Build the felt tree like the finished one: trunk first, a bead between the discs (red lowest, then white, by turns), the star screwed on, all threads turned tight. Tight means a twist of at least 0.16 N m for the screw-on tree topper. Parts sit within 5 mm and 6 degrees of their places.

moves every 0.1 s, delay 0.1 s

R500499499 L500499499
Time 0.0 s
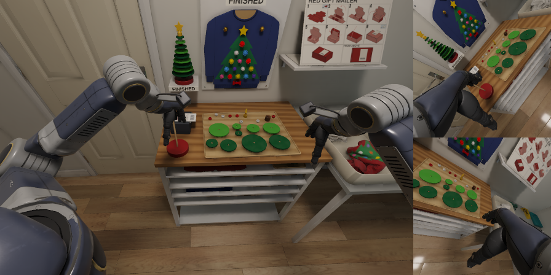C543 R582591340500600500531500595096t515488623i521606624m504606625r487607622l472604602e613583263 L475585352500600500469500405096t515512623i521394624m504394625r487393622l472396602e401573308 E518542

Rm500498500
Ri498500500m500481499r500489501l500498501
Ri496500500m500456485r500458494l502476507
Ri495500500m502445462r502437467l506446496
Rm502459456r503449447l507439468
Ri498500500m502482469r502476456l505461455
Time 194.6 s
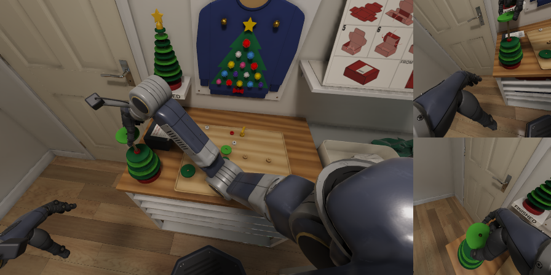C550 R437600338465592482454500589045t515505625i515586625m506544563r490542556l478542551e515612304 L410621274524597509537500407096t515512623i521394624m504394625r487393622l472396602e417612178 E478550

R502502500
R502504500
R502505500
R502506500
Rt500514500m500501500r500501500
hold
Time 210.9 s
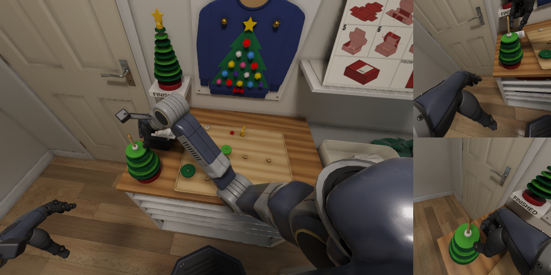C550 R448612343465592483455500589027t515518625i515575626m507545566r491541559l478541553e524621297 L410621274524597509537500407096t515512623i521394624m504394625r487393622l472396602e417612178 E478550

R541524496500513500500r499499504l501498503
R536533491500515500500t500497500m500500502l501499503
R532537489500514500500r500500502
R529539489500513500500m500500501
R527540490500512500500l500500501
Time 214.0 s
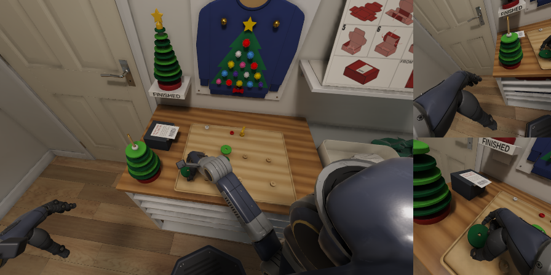C550 R482656337461592495487500599042t515506624i515584625m507543574r490540566l479539559e550633252 L410621274524597509537500407096t515512623i521394624m504394625r487393622l472396602e416612179 E478550

Rt500504500i500494500
Rt500501500i500499500
R501499499t500505500i500495500m500500499r500500499
R501495499t500511500i500490500m500500497r500500497l500501498
R500489499t501513499i501487499l501500497
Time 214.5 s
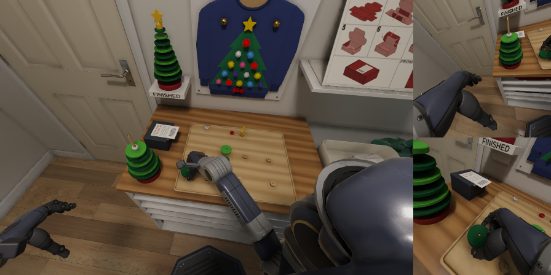C550 R482656337461592495487500599038t515509624i515581625m507543574r490540565l479539559e550633252 L410621274524597509537500407096t515512623i521394624m504394625r487393622l472396602e416612179 E478550

R498475500m500500497r500500497l501501497
R495461500t501514499i502486498m500500497r500500497l501501497
R492454500500499500500i501486498m500500497
R489452501500497500500m500500497r500500497l500500498
R485452502500493500500m500500497r500500497l500500498
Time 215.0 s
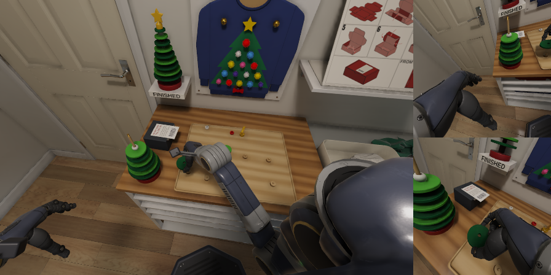C550 R479638337461592495487499599037t515510624i515579625m507543569r491540561l479540555e546633260 L410621274524597509537500407096t515512623i521394624m504394625r487393622l472396602e416612179 E478550

R482452503499489500500
R480453503499488500500m500500497r499501498l500501498
R479455503500488500500
R478455502500488500500
R476456503500488500500m500501498r500501499l500501499
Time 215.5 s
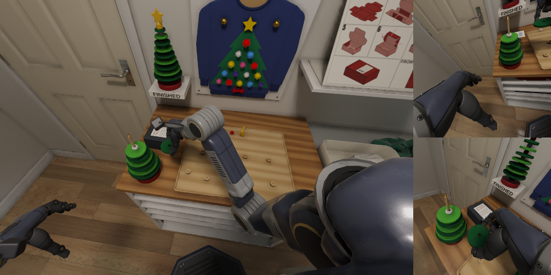C550 R468612338463592487467500594037t515510624i515579625m507543565r490541558l479541552e533628286 L410621274524597509537500407096t515512623i521394624m504394625r487393622l472396602e417612178 E478550

R470463504500490500500
R466471504500493501500
R470482503500496501500r500501499
R478491502
R489496501
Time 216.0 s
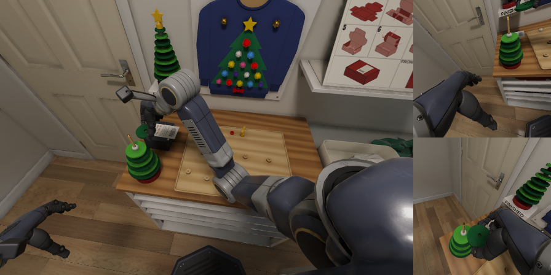C550 R451597340466592482454500589037t515510624i515579625m507544563r490542556l478542551e520615303 L410621274524597509537500407096t515512623i521394624m504394625r487393622l472396602e417612178 E478550

hold
hold
hold
hold
R491500498
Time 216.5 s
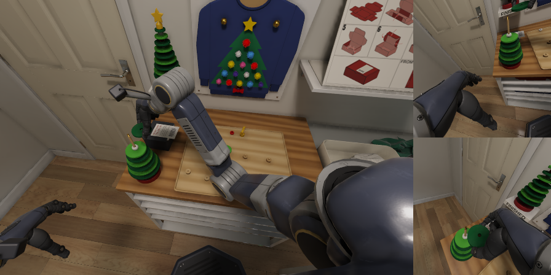C550 R449596341465592482454500589037t515510624i515579625m507544563r490542556l478542551e518613304 L410621274524597509537500407096t515512623i521394624m504394625r487393622l472396602e417612178 E478550

R481501496
R477501495
R478500496e492493502
R486501497
R494503498
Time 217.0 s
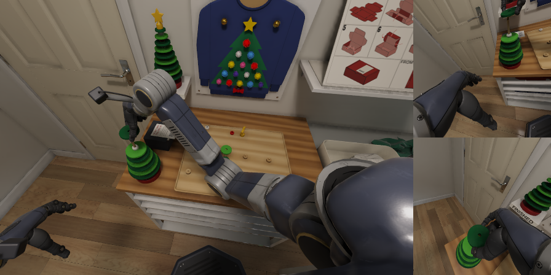C550 R439597339465592482454500589037t515510624i515579625m507544563r490542556l478542551e514611304 L410621274524597509537500407096t515512623i521394624m504394625r487393622l472396602e417612178 E478550

R500506499
R502506499
R502503499
hold
hold
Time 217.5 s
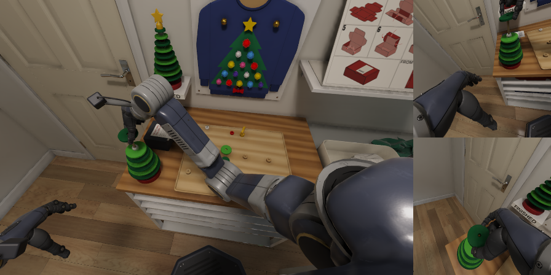C550 R438600339465592482454500589037t515510624i515579625m507544563r490542556l478542551e514612303 L410621274524597509537500407096t515512623i521394624m504394625r487393622l472396602e417612178 E478550

R501502500
R501504500
R501506499
R501506499
Rt499514499m500501500r500501500
hold
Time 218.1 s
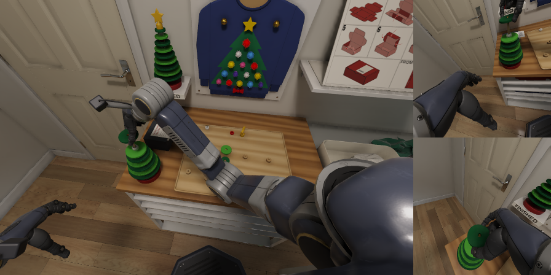C550 R437601339465592482454500589037t516510624i515579625m507544563r490542556l478542551e515613302 L410621274524597509537500407096t515512623i521394624m504394625r487393622l472396602e417612178 E478550

hold
R502500499
R502498499
R502498499
hold
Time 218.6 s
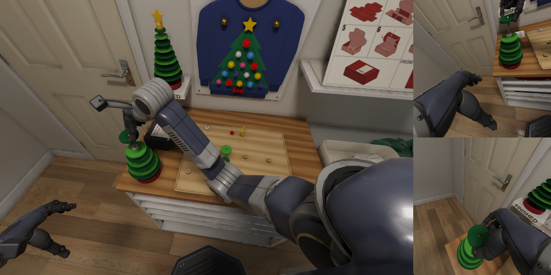C550 R438601339465592482454500589038t514510624i515579625m507545563r490543556l478542551e515613302 L410621274524597509537500407096t515512623i521394624m504394625r487393622l472396602e417612178 E478550

R502501500
R502504500
R502504499
hold
hold
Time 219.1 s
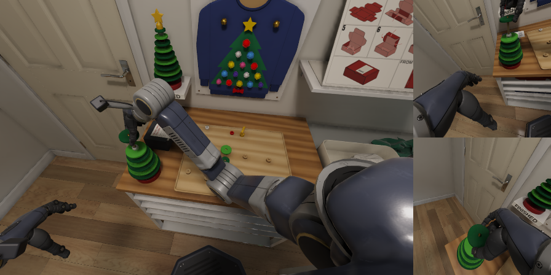C550 R438602339465592482454500589038t514510624i515579625m507545563r490543556l478542551e515613302 L410621274524597509537500407096t515512623i521394624m504394625r487393622l472396602e417612178 E478550

R501500499
R501496500
R501495500
hold
R501501499
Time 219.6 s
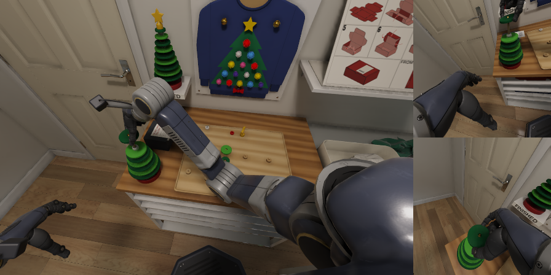C550 R438601339465592482454500589038t514510624i515579625m507545563r490543556l478542551e515613302 L410621274524597509537500407096t515512623i521394624m504394625r487393622l472396602e417612178 E478550

R501504499
Rt501514499
hold
hold
R501507499
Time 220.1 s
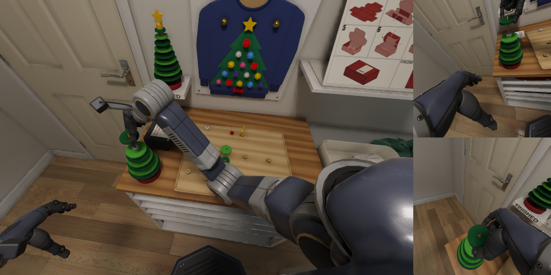C550 R438602339465592482454500589038t514510624i515579625m507545563r490543556l478542551e515614302 L410621274524597509537500407096t515512623i521394624m504394625r487393622l472396602e417612178 E478550

R501516500
R502522500
R502524499
R502520499
R501513500t502514499
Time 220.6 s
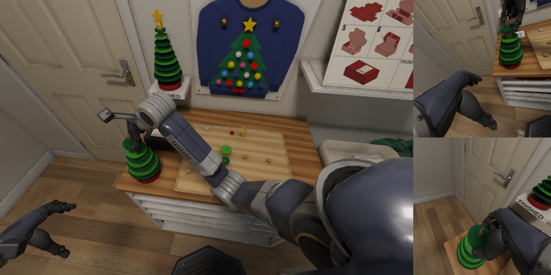C550 R438611339465592482454500589038t514510624i515579625m507545563r490543556l478542551e519618298 L410621274524597509537500407096t515512623i521394624m504394625r487393622l472396602e417612178 E478550

R501506500
hold
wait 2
R501500499t500507500i500493500
R501499499t499500500i500500501
R501498499t500498500i500501500
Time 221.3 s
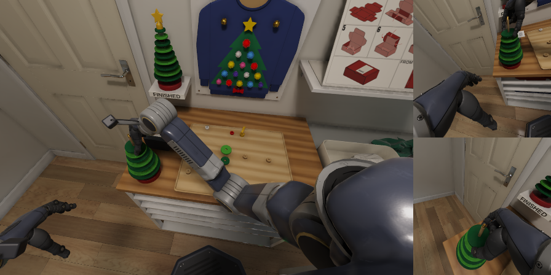C550 R438615339465592482454500589038t515510624i515580625m507545563r490543556l478542551e520619297 L410621274524597509537500407096t515512623i521394624m504394625r487393622l472396602e417612178 E478550

R501496499t500497500i500502500
R502490500t500496500i500503499
R503485500t500493500i500510500m500499503r500499502l500499501
R503489500i500510500m500499506r500498504l501497503
Rt500497500r500499503l500498505
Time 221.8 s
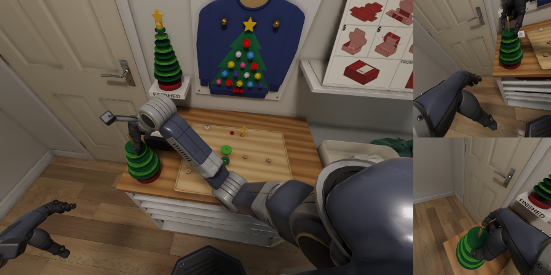C550 R438611339465592482454500589046t515504625i515585625m507545563r490543557l478541551e519618298 L410621274524597509537500407096t515512623i521394624m504394625r487393622l472396602e417612178 E478550

Rm500500506r500499506
Rm500500505r500499505l500500502
R503499500t500504500i500496500m500499505r500499505l501500504
R511497504t500511500i500488500
R521494509t500511500
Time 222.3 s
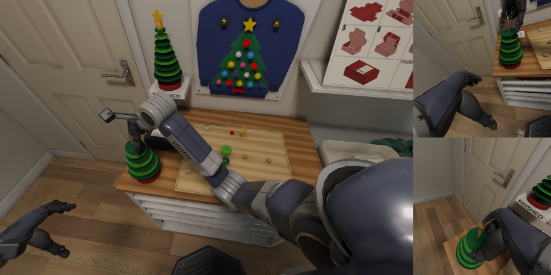C550 R438610339465592482454500589051t515502625i515591625m507544573r490540564l479539557e519618298 L410621274524597509537500407096t515512623i521394624m504394625r487393622l472396602e417612178 E478550

R532493516t500511500i500489500l500500501
R541494521t500510500i500489500
R545499522501500498500t500509500i500495500
R544504523502500495500t500507500i500494500
R543510523503500494500t500507499i501489498m500500499l500500499
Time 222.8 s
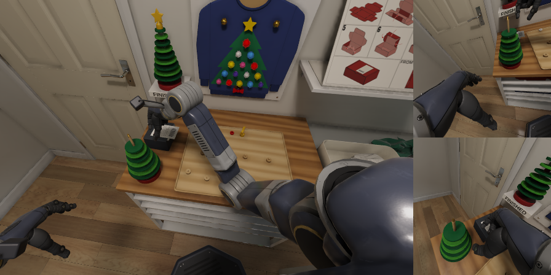C550 R456608348466592483454500589025t515518625i515574626m507543574r490540566l479539559e525619300 L410621274524597509537500407096t515512623i521394624m504394625r487393622l472396602e417612178 E478550

R542514522503500495500t500501500i500497500m499500500l500500501
R542516522503500495500t501508499i501492499l500500499
R542516522503500494500t500499500i500504501l500500501
R541516522503500494500t500499500
R541516522503500495500
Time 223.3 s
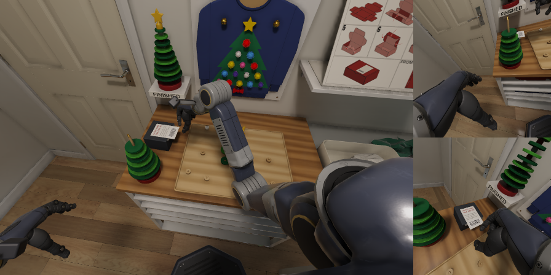C550 R479616361476596488454500589013t515526624i516566625m506543574r490540566l479539559e534622300 L410621274524597509537500407096t515512623i521394624m504394625r487393622l472396602e417612178 E478550

R541517523503500495500
R541516522503500495500
R541516522503500495500
R541516522503500495500
R541517522503500494500
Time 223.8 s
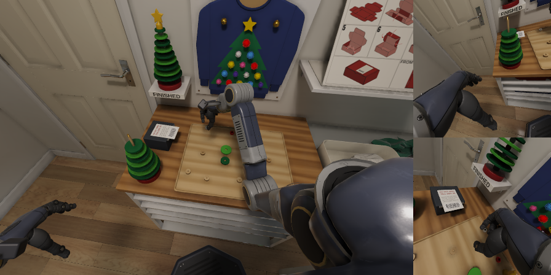C550 R504626376486599493454500589019t515523624i516570626m506543574r490540566l478539560e543623299 L410621274524597509537500407096t515512623i521394624m504394625r487393622l472396602e417612178 E478550

R541518522503501494500e514499503
R539521521503501495500e514499501
R536526519503500495500
R531532516
R525536513
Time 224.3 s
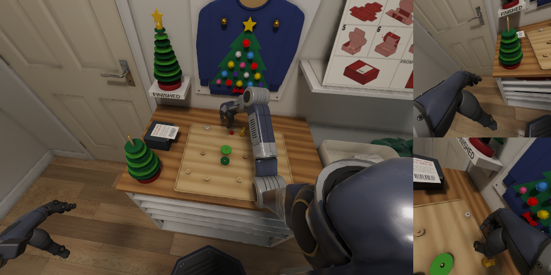C550 R524637387496600498454500589019t515523624i516570626m506543574r490540566l478539560e548623299 L410621274524597509537500407096t515512623i521394624m504394625r487393622l472396602e417612178 E478550

R517531508
R510522504
R504511501501500499500
hold
R500499499
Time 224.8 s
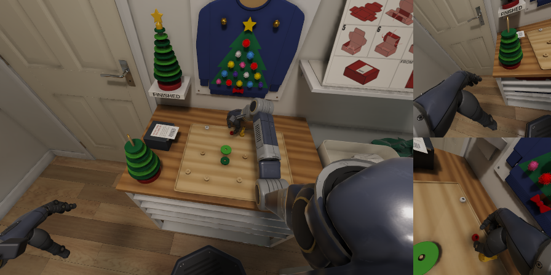C550 R532652391497600498454500589019t515523624i516570626m506543574r490540566l478539560e550624297 L410621274524597509537500407096t515512623i521394624m504394625r487393622l472396602e417612178 E478550

hold
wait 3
R500499499
R499499499
hold
hold
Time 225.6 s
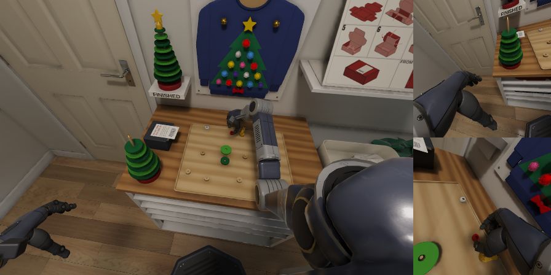C550 R532652391497600499454500589019t515523624i516570626m506543574r490540566l478539560e550624297 L410621274524597509537500407096t515512623i521394624m504394625r487393622l472396602e417612178 E478550

hold
R501505499
R502511499
R502513499
R501511499
R501506499
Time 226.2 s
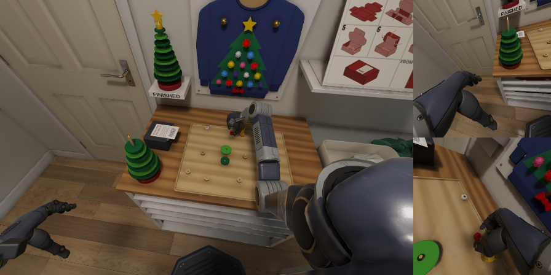C550 R532655391497600499454500589019t515523624i516570626m506543574r490540566l478539560e550624296 L410621274524597509537500407096t515512623i521394624m504394625r487393622l472396602e417612178 E478550

hold
hold
R501500500t500504500i499495500
Rt500505500
Ri500494500
R501499500t500504500i501493500
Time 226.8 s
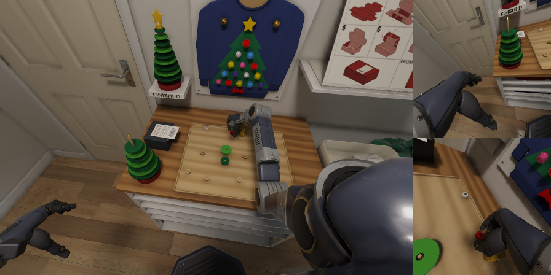C550 R533657391497600499454500589014t515526624i515567626m506543574r490540566l478539560e550625295 L410621274524597509537500407096t515512623i521394624m504394625r487393622l472396602e417612178 E478550

Rt500504500i501494500
Rt500504500i500493500
Rt500501500i500496499
Rt501505498i501493497m500500498r500500499l500500498
Rt501507498i501492497m501500497r500500497l501500497
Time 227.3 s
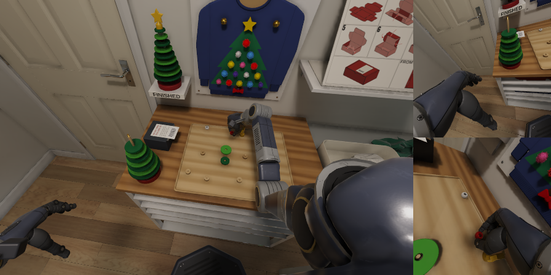C550 R533657392497600499454500589009t515529625i515561626m506543574r490540566l478539560e550624296 L410621274524597509537500407096t515512623i521394624m504394625r487393622l472396602e417612178 E478550

R500499499t501510498i501492498
R500495499m500500497r500500497l501501497
R500489498m500500497r500500497
R497474497m500500497l500500498
R493459495t501508498m500500497r500500497l500500498
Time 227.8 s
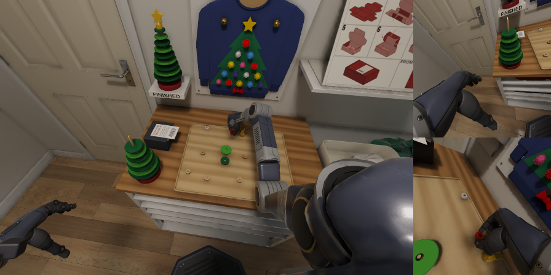C550 R533655391497600499454500589008t515529625i515561626m506544570r490540562l479540556e550624296 L410621274524597509537500407096t515512623i521394624m504394625r487393622l472396602e417612178 E478550

R485453490
R477455485m500500497r499501498l500501498
R469463480
R462470477
R459474475m500501499r500501499l500501499
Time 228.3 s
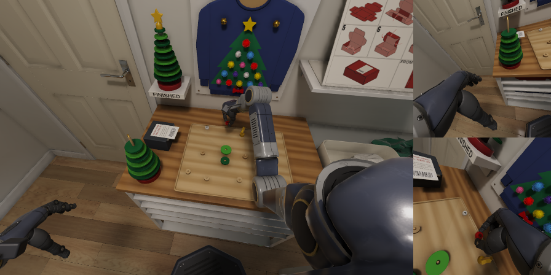C550 R522633385497600499454499589008t515529625i515561626m507544566r490541558l479541553e548622299 L410621274524597509537500407096t515512623i521394624m504394625r487393622l472396602e417612178 E478550

R458476475
R458477474
R458477474
R458478474
R459478475
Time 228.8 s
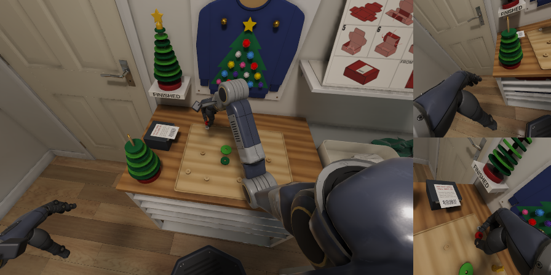C550 R499619371497600499454500589008t515529625i515561626m507545565r490541558l478542552e540622301 L410621274524597509537500407096t515512623i521394624m504394625r487393622l472396602e417612178 E478550

R459477475
R458477474
R458477474
R459477474
R459478474
